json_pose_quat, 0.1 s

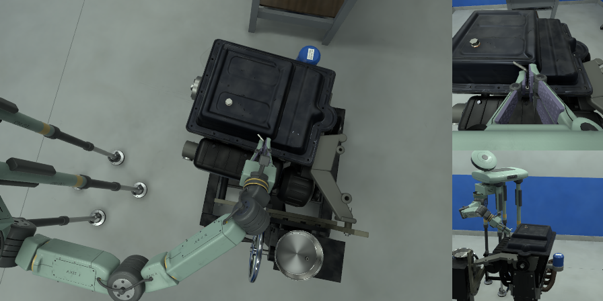R 403 732 1017, -54 62 -58, 76 65 -2, 4. Camera 476 552 1885, -14 9 -99, 56 83 0
{"arm": {"position": [0.403, 0.732, 1.017], "rotation": [0.421, -0.376, -0.804, -0.185], "gripper": 0.004}}

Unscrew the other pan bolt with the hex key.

{"arm": {"position": [0.403, 0.733, 1.018], "rotation": [0.433, -0.309, -0.832, -0.159], "gripper": 0.000}}
